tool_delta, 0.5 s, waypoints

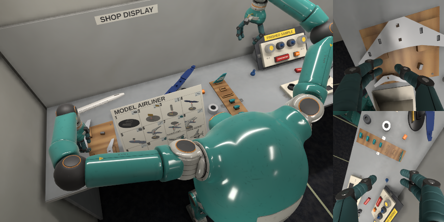R 374 570 857, 1 100 -1, -73 1 68, 52, tips 0 -35 146, 12 34 146, -12 34 147. L -396 832 441, 0 100 -6, -4 6 100, 25, tips 0 22 145, 12 -21 147, -12 -21 147. Base. Camera 930, -3 80 60, 100 3 0

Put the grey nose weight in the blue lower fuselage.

R499500500500500500499t500501499i500500500m500500500 L499500499500500500499t500500501i500500500m500500500 B496522477
